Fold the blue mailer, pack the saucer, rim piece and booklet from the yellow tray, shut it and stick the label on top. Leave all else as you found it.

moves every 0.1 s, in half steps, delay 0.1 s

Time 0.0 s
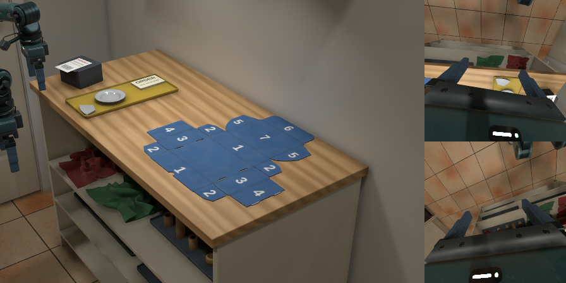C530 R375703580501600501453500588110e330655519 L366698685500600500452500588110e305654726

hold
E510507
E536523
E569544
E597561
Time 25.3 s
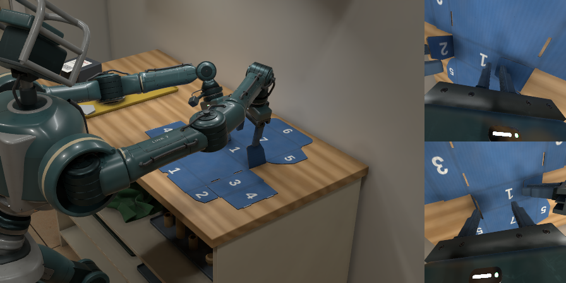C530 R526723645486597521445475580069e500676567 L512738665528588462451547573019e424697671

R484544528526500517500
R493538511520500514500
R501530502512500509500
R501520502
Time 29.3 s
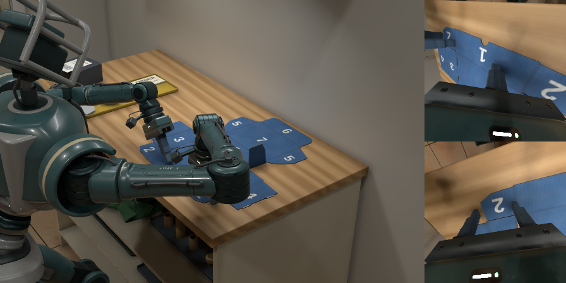C530 R497741596498600504444495583070e511679520 L470741637534582453455558568000e384713690

R488500519
R492500514
hold
R493492511504498502500
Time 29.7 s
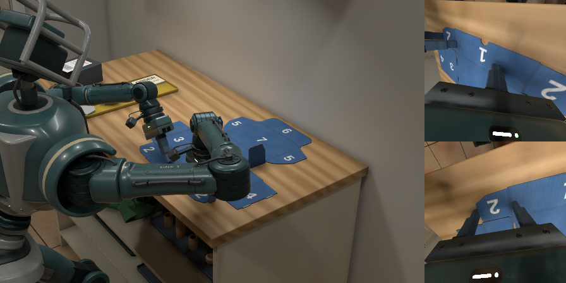C530 R496741597498600503445496583072e511679522 L470741637534582453454558568000e384713690

R495484510
R494472513507498503500
R493466516508500505500e499482494
R487456522509500507500
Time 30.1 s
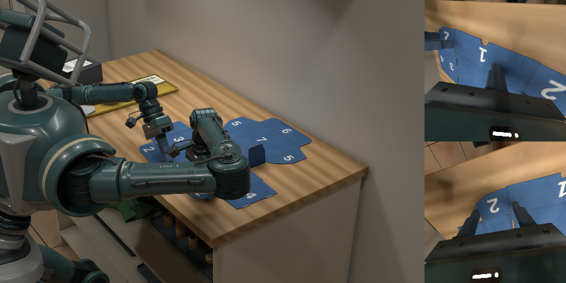C530 R496738598497600505444494583072e511678522 L470741637533582453454557568000e384713690

R481450530510498508500
R474450542511498507500
R468460552511498507500
R463474559512500509500
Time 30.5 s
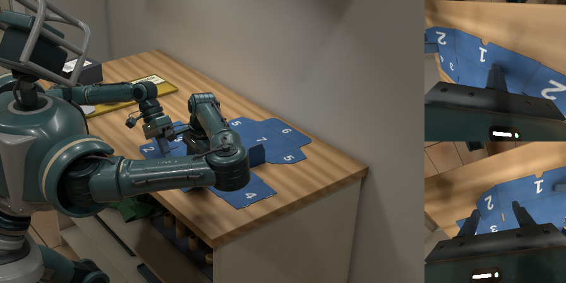C530 R492727603494599509445489582072e511674524 L470741637534582453454557568000e384713690

R461490563515500510500
R461510563520498514500
R460526561524498516500e503526517
R465544554526500520500
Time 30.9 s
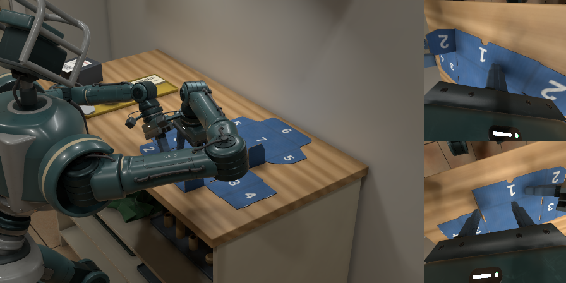C530 R484723615487597519445477581068e511673532 L470741637534582453455558568000e384713690

R471552545528500520500
R481542527526500517500
R495538510523500514488
R503528498
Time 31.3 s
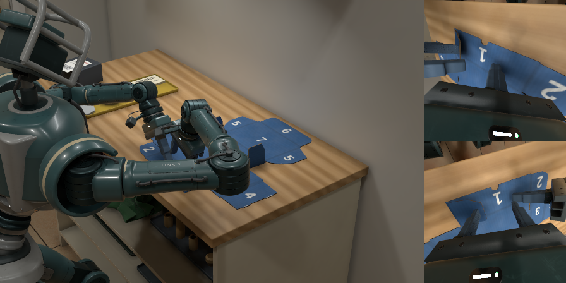C530 R479732623476590536450457575070e512682531 L470741637534582453454558568000e384713690

R508518490505500504476 L498516497500502504510
R507514491 L489502509500502504509
R505514492501498502480 L480486521504502507519
R507516491 L473482537512500512500
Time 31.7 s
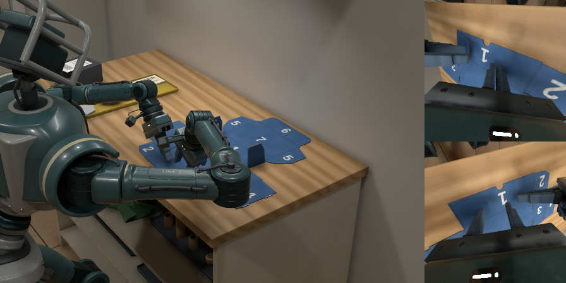C530 R481736620473588540451452573036e512686525 L468739639532583454454556569011e383712691

R508516490498500501484 L477476535519500512521
R509518488 L479478531521500515500
R508518490 L478482534521500515516
R505516492 L477486535521500515500
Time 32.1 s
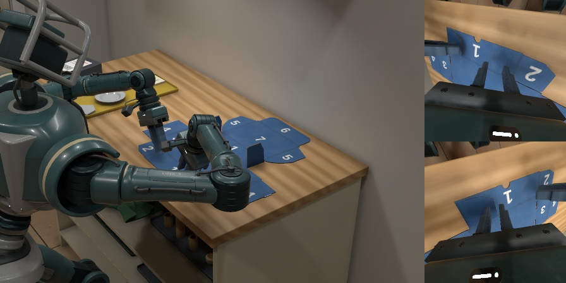C530 R482737619473588540451452573018e512687524 L464735645525590464449544574036e383707692

L477488535523500514515
L478492537521500515500
L476500538520500514515
R503516493496500498500 L475510536520500514500
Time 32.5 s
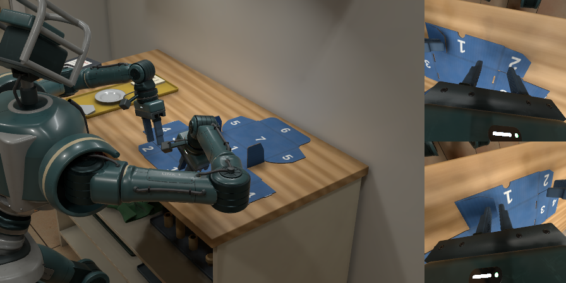C530 R482737619473587540451451572018e512688523 L458733654514597480445524580064e384701694

L477520532520500514506
L483534526520500514500
L489542521517500513500
L493538511511500507500
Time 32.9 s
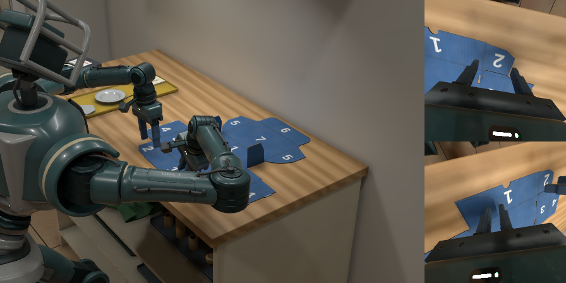C530 R482737619473587541451451572017e512688523 L454738659505600492444509582070e385700694

L498528504504500502500
L500516500
hold
R504516495
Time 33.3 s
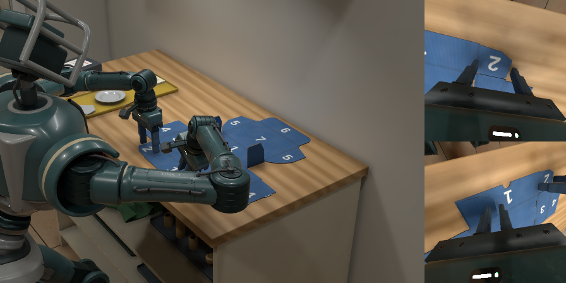C530 R482737619474587541450451572018e512688523 L453742660503600496444505583070e385701693

hold
hold
L506506494
L509504488
L511502484
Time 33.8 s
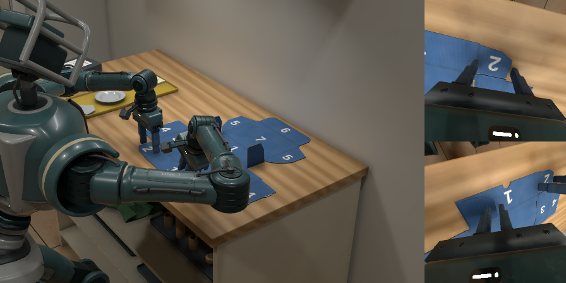C530 R482737619473587541450452572018e512688523 L453742660502600497444504583071e386701693

L512500481
hold
hold
L505492492
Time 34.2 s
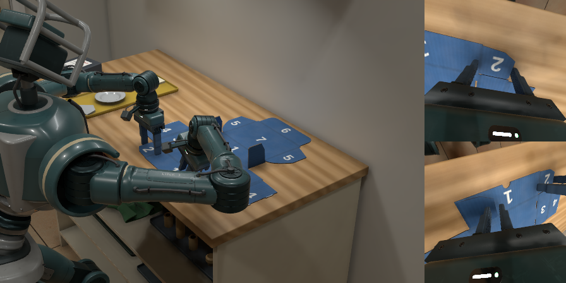C530 R482737618474588540450452572019e512687522 L455742658502600497444504582071e388702693

L507484491
L505474490495502496500
L509466488492502495500
L512456481491500493500
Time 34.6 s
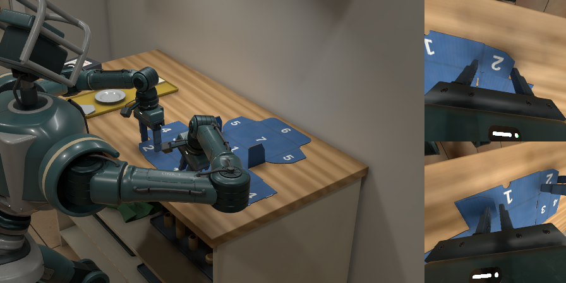C530 R482737618474588540450453573019e512687523 L455738658503600496444505583071e388700693

L519450473490500495500e516480500
L526452461490502495500e527482495
L532460453490502495500e538488489
L539474444489502493500e541492487
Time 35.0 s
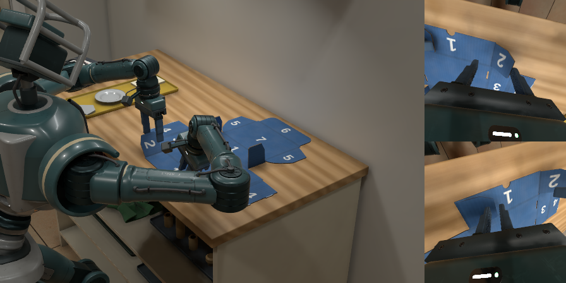C530 R482737618474588540450453573019e512687523 L458728653506599491444511582071e391696692

L542488438485500490500e539504484
L544508437481500488500
L542526438475500485500
L537546445471500483500
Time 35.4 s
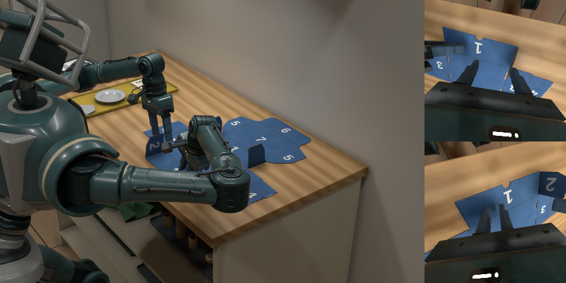C530 R482737618474588540450452572019e512687523 L466723641513598483445521581068e400695689

L530556456471500483500
L518542473474500480500
L507536489479500485500
L503524501488500491500
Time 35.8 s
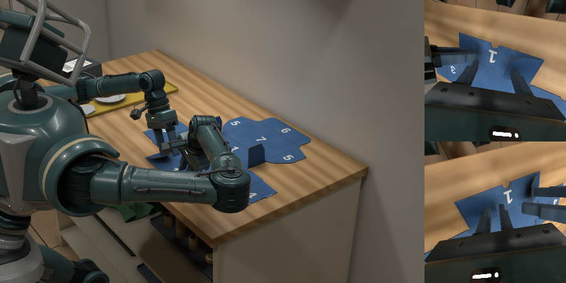C530 R482737618474588540450452573019e512687523 L471734633525590464450544574070e395708688

L501510502
L501504502
L501504502498500501500
hold
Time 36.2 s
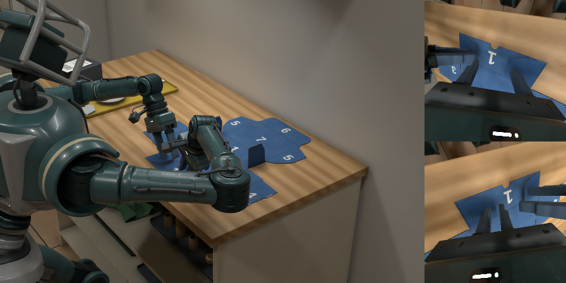C530 R482737618474588540450452573019e512687523 L471735633527589462450546573069e394709688

hold
R497492499495500499505
R497470499491500496509
R505454492485500490500
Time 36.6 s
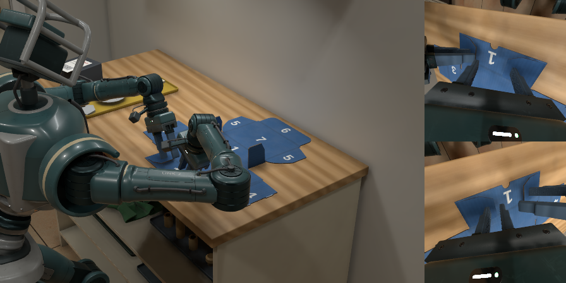C530 R482736618474589538450454574025e512687523 L471735633526588461450547573069e394709688

R511452484476500484500e499444529
R517468478469500476500
R520484474469502472500
R520498474486504464500
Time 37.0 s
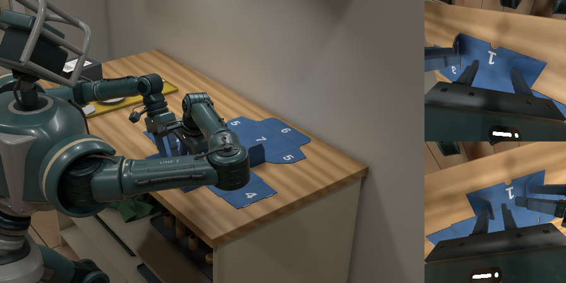C530 R485728614489598519445478581028e511675531 L471735633526588461450547573069e394709688

R517506474502504457500 L501500502500500500512
R514508473512504453500 L501476502502504499500
R514508473514504454500 L501452502503510498513
R514506473514504454500 L501448502507526496500
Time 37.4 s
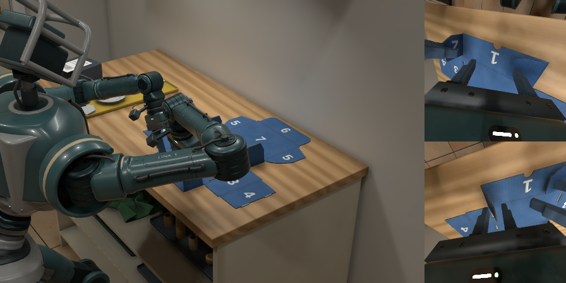C530 R488729609518596522443492582028e511671529 L471732633526589461452546574085e394708688

R512506474514504457500 L498460501510544494505
R508502486509502472500 L498470504514554492500
L499476505514554492504
L501490506515554493500
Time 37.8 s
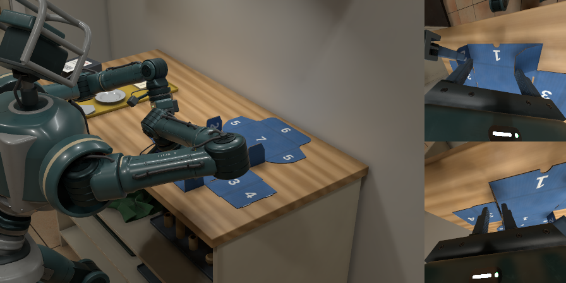C530 R490730604541586528444500583028e510670528 L471723634518591462480541589096e399703688

R500502500 L503508505515554493505e521486492
L503522505514556492500e518492491
L504528502514556492505
L503530501514554492500
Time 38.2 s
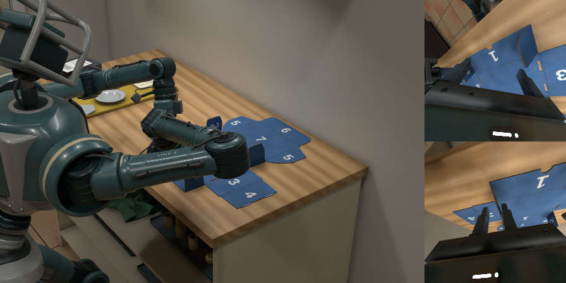C530 R490730604541587528444500583028e510670529 L471725635508594466519532593105e404700686

L503530501515554491503
L503530501515554491500
L503530498515554493500
L505530497514554492500
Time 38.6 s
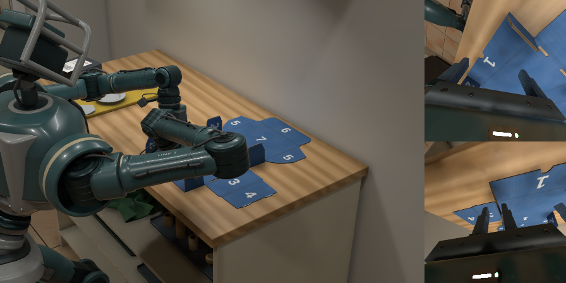C530 R490730604541587528444500583028e510670529 L472732635502597474555521581109e408701684

L505532497514552492500
L505534497510542494500
L506538494507528496500
L507532491503514498500
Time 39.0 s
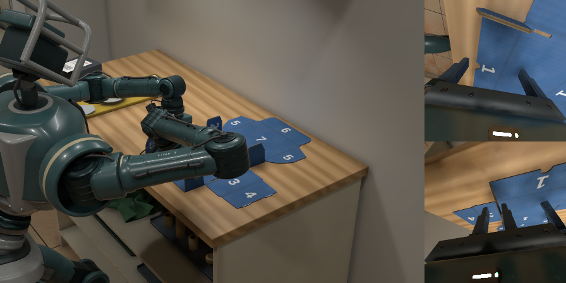C530 R490730604541587528444500583028e510670529 L473738634499598482580512559109e411702681

L505524492
hold
hold
L500518496
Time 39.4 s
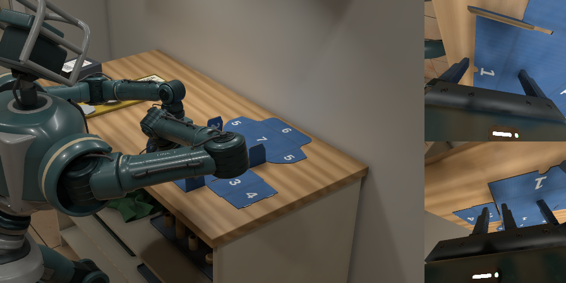C530 R490730604541587528444500583028e510670529 L474740634501599485582507557108e412703681

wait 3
R503500501
R505502501
hold
R503502501
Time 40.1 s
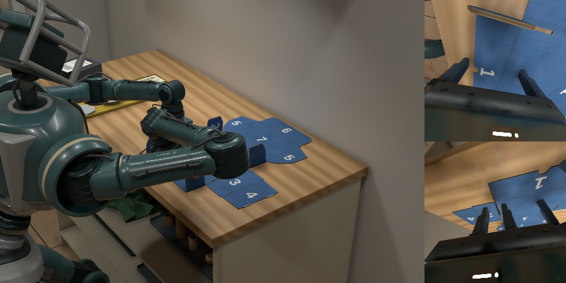C530 R490730604541587528444500583028e510670528 L474740634502599486582507557108e412703681

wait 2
R506500499
R510500497500498500492
R510502497
hold
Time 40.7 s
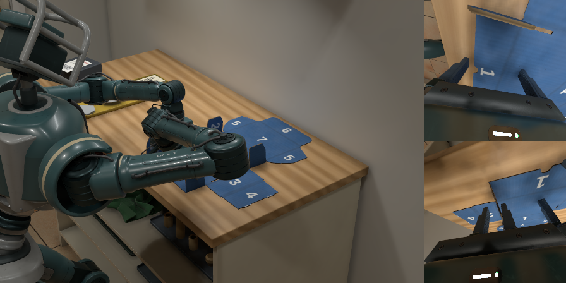C530 R491730604541586529443500582020e511670527 L474740634502599486582507557108e412703681

hold
R501502502500500500493
hold
hold
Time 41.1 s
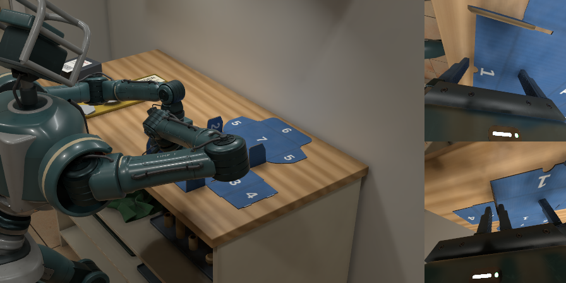C530 R491730604541586529443500582013e511670527 L474740634502599486582507557108e412703681

R502502499498502501496
hold
R503500501501500502500
hold
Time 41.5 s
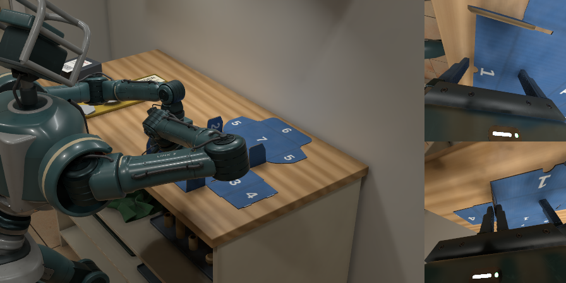C530 R491730604541587528444500583007e511670527 L474740634502599486582507557108e412703681

R503502501500500500497
hold
R502502499500500500497
hold
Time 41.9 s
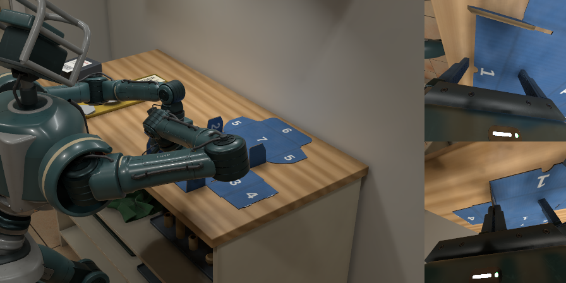C530 R491730604541587529443500582003e511670527 L474740634502599486582507557109e412703681

R505502501494500506500e498490501
R511498507485500518500
R518494510479500527500
R521494511478502530500
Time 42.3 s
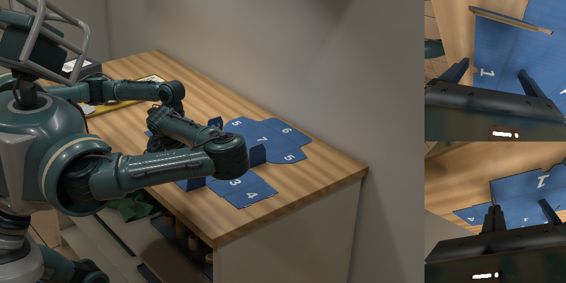C530 R492729604536590525443500582002e510669527 L474740634502599486582507557109e412703681

R522496513480502528500
R523498514480502528500
R524500516480502528500
R527502518480502528500
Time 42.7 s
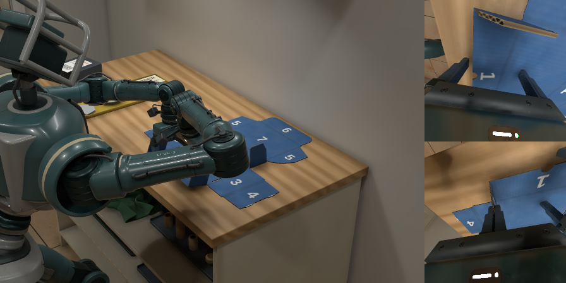C530 R496727607512599509443500582002e510669531 L474740634502599486582506556109e412703681

R528508520480502526500
R532514523483502522500
R535522523489502516500
R536530525493502509500
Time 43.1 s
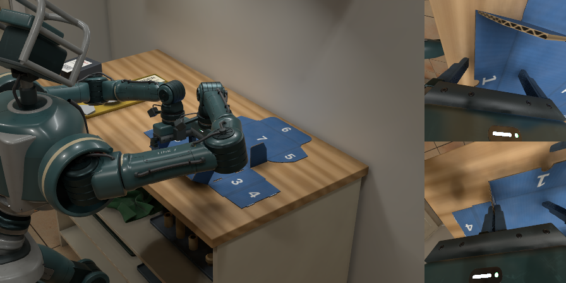C530 R500727609493600496443500582003e510671537 L474740634502599486582506556110e412703681

R533540524496504505500
R530548522
R525554518e498518520
R520558514
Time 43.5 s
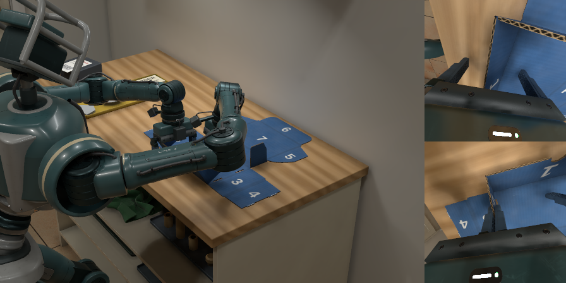C530 R506731614487599492443499582003e509675543 L474740634502599486582506556109e412703681

R512552509
R502538503
hold
R495522499
